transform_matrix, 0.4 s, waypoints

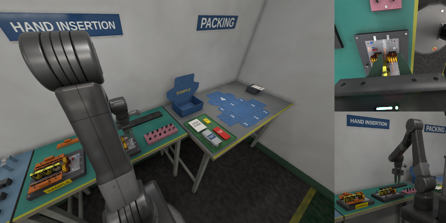R 442 -93 136, 0 0 -100, -100 1 0, 32. Base. Camera -96 -45 701, 67 -41 -62, -52 -85 0
matrix: -0.006 -1.000 0.001 0.442 -1.000 0.006 0.004 -0.093 -0.004 -0.001 -1.000 0.136; gripper: 0.032
base: 0.000 0.000 0.000

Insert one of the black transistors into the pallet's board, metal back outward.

matrix: -0.006 -1.000 0.001 0.423 -1.000 0.006 -0.004 -0.217 0.004 -0.001 -1.000 0.087; gripper: 0.014
